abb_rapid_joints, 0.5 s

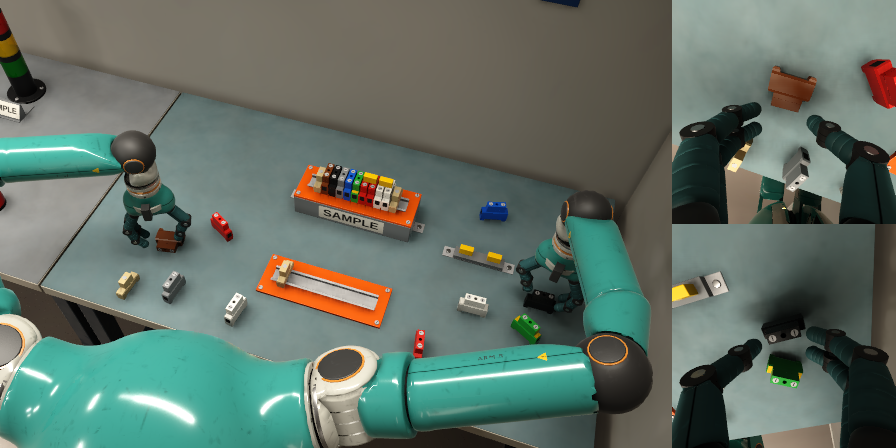R joints 93 120 -78 96 -71 77 -66, 393 -582 64, 0 -1 -100, -44 -90 1, 46, tips 0 -32 146, 12 31 147, -12 31 147. L joints 119 69 -81 116 -81 85 -6, 462 152 56, 1 1 -100, 18 -98 -1, 47, tips 0 33 145, 12 -31 147, -12 -31 147. Torso joints 354. Base. Camera -242 -233 1051, 61 4 -79, 8 -100 2
T_ROB_R: MoveAbsJ [93.4,120.0,-78.2,95.9,-70.8,77.3,-65.6], vmax, fine, tool0;
T_ROB_R: g_MoveTo 45.9;
T_ROB_R: Set_thumb [0.0,-32.0,145.5];
T_ROB_R: Set_index [11.5,30.9,146.7];
T_ROB_R: Set_middle [-11.5,30.9,146.7];
T_ROB_L: MoveAbsJ [119.0,68.8,-80.7,116.3,-81.2,84.8,-6.2], vmax, fine, tool0;
T_ROB_L: g_MoveTo 47.0;
T_ROB_L: Set_thumb [0.0,32.8,145.3];
T_ROB_L: Set_index [11.5,-31.4,147.0];
T_ROB_L: Set_middle [-11.5,-31.3,146.9];
Set_torso [353.8];
Set_base [0.0,0.0,0.0];

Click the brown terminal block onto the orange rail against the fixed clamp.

T_ROB_R: MoveAbsJ [91.8,119.3,-79.7,96.2,-70.9,74.0,-65.6], vmax, fine, tool0;
T_ROB_R: g_MoveTo 13.4;
T_ROB_R: Set_thumb [0.0,-10.9,140.1];
T_ROB_R: Set_index [11.5,13.1,142.3];
T_ROB_R: Set_middle [-11.5,13.2,142.7];
T_ROB_L: MoveAbsJ [114.7,67.5,-82.4,117.0,-86.7,81.1,-5.3], vmax, fine, tool0;
T_ROB_L: g_MoveTo 47.1;
T_ROB_L: Set_thumb [0.0,32.9,145.2];
T_ROB_L: Set_index [11.5,-31.5,146.9];
T_ROB_L: Set_middle [-11.5,-31.4,146.8];
